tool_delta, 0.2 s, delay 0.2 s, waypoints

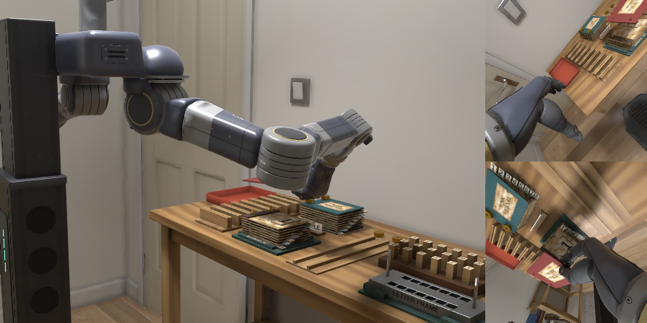R 135 281 1295, -64 21 74, 16 98 -13, 0, tips 17 41 124, 26 54 126, 8 53 125, -10 33 66, -20 40 55. L -266 184 1585, -10 99 -7, -92 -12 -37, 96, tips 15 12 123, 21 -106 124, 4 -106 125, -13 -107 122, -28 -104 102. Base. Camera 443, 0 18 98, 100 -2 0

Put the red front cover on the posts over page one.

R499523505504503505500t502529485i496487495m497487493r500500499l500500500 L499500500500499500500 B499500500
